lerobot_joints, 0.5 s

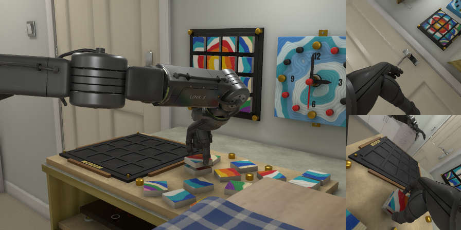R joints 86 49 -96 55 130 -78 -88, 578 -324 55, 0 -1 -100, 5 100 -1, 31, tips 12 9 105, 13 70 105, 5 36 61, -8 34 54, -18 33 49. L joints -21 53 22 128 21 -32 37, 500 379 130, 71 0 -71, -71 0 -71, 81, tips 13 10 103, 18 -89 104, 3 -90 105, -11 -90 102, -24 -88 86. Torso joints 629. Base. Camera 68 -1014 344, 52 83 -21, 84 -54 -1
{"right_j1.pos": 86.5, "right_j2.pos": 48.6, "right_j3.pos": -95.6, "right_j4.pos": 54.7, "right_j5.pos": 130.0, "right_j6.pos": -78.2, "right_j7.pos": -87.9, "right_grip.pos": 39, "right_thumb_x.pos": 12.3, "right_thumb_y.pos": 9.3, "right_thumb_z.pos": 104.9, "right_index_x.pos": 12.6, "right_index_y.pos": 70.2, "right_index_z.pos": 105.3, "right_middle_x.pos": 5.3, "right_middle_y.pos": 36.4, "right_middle_z.pos": 60.7, "right_ring_x.pos": -8.4, "right_ring_y.pos": 34.3, "right_ring_z.pos": 54.3, "right_little_x.pos": -18.2, "right_little_y.pos": 33.4, "right_little_z.pos": 49.1, "left_j1.pos": -21.4, "left_j2.pos": 52.5, "left_j3.pos": 22.0, "left_j4.pos": 128.4, "left_j5.pos": 21.2, "left_j6.pos": -32.0, "left_j7.pos": 36.5, "left_grip.pos": 100, "left_thumb_x.pos": 12.7, "left_thumb_y.pos": 10.3, "left_thumb_z.pos": 103.3, "left_index_x.pos": 17.7, "left_index_y.pos": -89.0, "left_index_z.pos": 104.3, "left_middle_x.pos": 3.3, "left_middle_y.pos": -89.5, "left_middle_z.pos": 105.2, "left_ring_x.pos": -10.5, "left_ring_y.pos": -90.1, "left_ring_z.pos": 102.1, "left_little_x.pos": -23.6, "left_little_y.pos": -87.9, "left_little_z.pos": 85.7, "t1.pos": 629.0, "forward.pos": 0.0, "left.pos": 0.0, "turn_left.pos": 0.0}

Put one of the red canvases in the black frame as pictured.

{"right_j1.pos": 87.5, "right_j2.pos": 48.9, "right_j3.pos": -95.4, "right_j4.pos": 55.2, "right_j5.pos": 129.8, "right_j6.pos": -78.9, "right_j7.pos": -87.0, "right_grip.pos": 18, "right_thumb_x.pos": 13.5, "right_thumb_y.pos": 24.0, "right_thumb_z.pos": 102.5, "right_index_x.pos": 13.6, "right_index_y.pos": 56.8, "right_index_z.pos": 104.4, "right_middle_x.pos": 5.3, "right_middle_y.pos": 36.4, "right_middle_z.pos": 56.9, "right_ring_x.pos": -8.4, "right_ring_y.pos": 34.3, "right_ring_z.pos": 51.3, "right_little_x.pos": -17.7, "right_little_y.pos": 33.4, "right_little_z.pos": 45.6, "left_j1.pos": -21.4, "left_j2.pos": 52.5, "left_j3.pos": 22.0, "left_j4.pos": 128.4, "left_j5.pos": 21.2, "left_j6.pos": -32.0, "left_j7.pos": 36.5, "left_grip.pos": 100, "left_thumb_x.pos": 12.7, "left_thumb_y.pos": 10.3, "left_thumb_z.pos": 103.3, "left_index_x.pos": 17.7, "left_index_y.pos": -89.0, "left_index_z.pos": 104.2, "left_middle_x.pos": 3.3, "left_middle_y.pos": -89.5, "left_middle_z.pos": 105.2, "left_ring_x.pos": -10.5, "left_ring_y.pos": -90.1, "left_ring_z.pos": 102.1, "left_little_x.pos": -23.6, "left_little_y.pos": -87.9, "left_little_z.pos": 85.7, "t1.pos": 629.1, "forward.pos": 0.0, "left.pos": 0.0, "turn_left.pos": 0.0}
